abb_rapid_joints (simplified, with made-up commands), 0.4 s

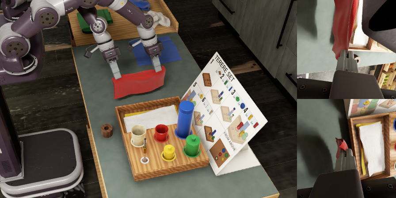R joints -5 54 5 74 -26 38 22, 616 -200 178, 23 -25 -94, 2 -97 26, 2. L joints -43 26 49 62 35 17 15, 435 -206 176, 22 -43 -87, 2 -89 45, 2. Torso joints 722. Base. Camera 232 -1383 1158, 20 70 -68, 96 -26 2
T_ROB_R: MoveAbsJ [-5.1,53.6,5.4,73.7,-26.1,37.7,21.8], v10, fine, tool0;
T_ROB_R: g_MoveTo 1.9;
T_ROB_L: MoveAbsJ [-42.5,26.1,49.4,62.5,35.1,17.4,15.3], v10, fine, tool0;
T_ROB_L: g_MoveTo 2.3;
Set_torso [721.5];
Set_base [0.0,0.0,0.0];

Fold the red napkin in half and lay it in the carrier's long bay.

T_ROB_R: MoveAbsJ [-0.3,55.9,4.9,70.3,-29.7,38.0,18.7], v150, fine, tool0;
T_ROB_R: g_MoveTo 0.0;
T_ROB_L: MoveAbsJ [-45.0,34.9,46.0,52.5,39.5,18.1,14.9], v150, fine, tool0;
T_ROB_L: g_MoveTo 5.6;
